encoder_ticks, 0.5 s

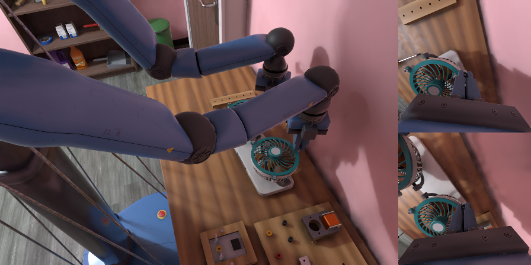R joints -22 36 58 0 -94 124, 599 -8 143, 0 0 -100, 98 -20 0, 7. L joints -6 21 81 0 -103 -106, 561 164 142, 0 0 -100, 93 -37 0, 8. Torso joints 794. Base. Camera 319 -440 768, 1 64 -76, 99 -11 -8
1800,2453,2706,2049,983,3454,7,1979,2290,2970,2050,881,843,8,794,0,0,2048

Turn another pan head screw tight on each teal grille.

1800,2452,2706,2049,984,3522,22,1979,2289,2973,2047,882,778,23,794,0,0,2048
